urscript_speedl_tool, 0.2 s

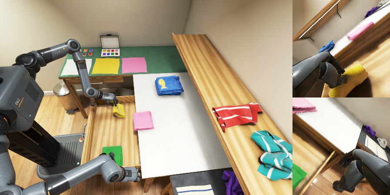R -57 917 175, -17 99 -2, 98 17 13, 55, tips 17 11 123, 27 82 125, 6 83 124, -16 82 121. L -208 937 692, 32 95 4, -94 32 -14, 4, tips 17 -30 125, 24 -51 125, 6 -50 125, -14 -43 56. Base. Camera 1721, 4 77 64, 100 -5 0

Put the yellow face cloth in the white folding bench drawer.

speedl(in_tool([0.000, 0.000, 0.000, 0.00, 0.00, 0.00]), a=5) # right
rq_move(109) # right
set_thumb([0.000, 0.000, 0.000]) # right
set_index([0.000, 0.000, 0.000]) # right
set_middle([0.000, 0.000, 0.000]) # right
set_ring([0.000, 0.000, 0.000]) # right
speedl(in_tool([0.001, 0.088, 0.026, -0.12, 0.00, 0.00]), a=5) # left
rq_move(255) # left
set_thumb([0.000, 0.000, 0.000]) # left
set_index([0.000, 0.000, 0.000]) # left
set_middle([0.000, 0.000, 0.000]) # left
set_ring([0.000, 0.000, 0.000]) # left
set_base([0.000, 0.000, 0.00])
